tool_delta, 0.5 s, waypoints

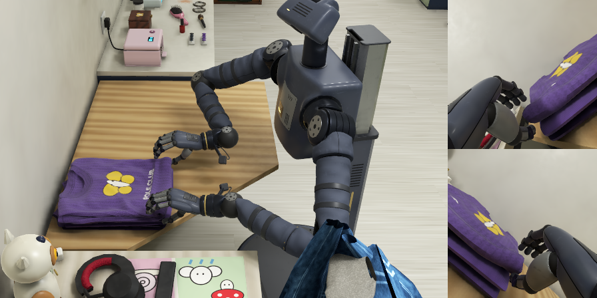R -177 1064 1464, -73 68 -3, -66 -72 -21, 44, tips 15 18 125, 21 76 125, 4 76 126, -12 76 122, -28 79 110. L -169 1065 1197, -73 68 -2, 67 72 -17, 45, tips 15 -16 124, 21 -76 125, 4 -77 126, -13 -77 122, -28 -78 110. Base. Camera 1859, 1 57 82, 100 -2 0

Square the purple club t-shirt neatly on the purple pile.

R484490492500500500501t500500500i500500500m500500500r500500500l500500500 L484509492500500500499t500499500i500500500m500500500r500500500l500500500 B500500500
